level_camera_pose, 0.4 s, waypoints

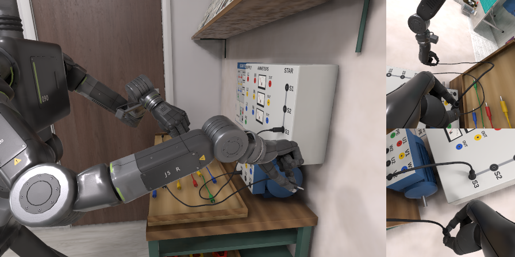R 219 269 490, 57 82 -7, 59 -35 73, 1, tips 13 35 125, 16 57 126, 7 45 63, -10 43 56, -22 41 51. L -37 249 702, 46 87 17, -52 11 84, 4, tips 15 -30 125, 16 -53 126, 7 -45 63, -10 -43 56, -22 -42 51. Base. Camera 418, 0 28 96, 100 1 0
R555567373557582493559465573001t500500500i500500500m500500500r500500500l500500500 L491562425546587517448511584004t500500500i500500500m500500500r500500500l500500500 B500500500

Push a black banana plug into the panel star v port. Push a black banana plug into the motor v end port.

R555567373557582493559465573000t503507498i501493498m500499503r500499503l501500502 L510577414560580503467522592000t501487497i501509497l501501501
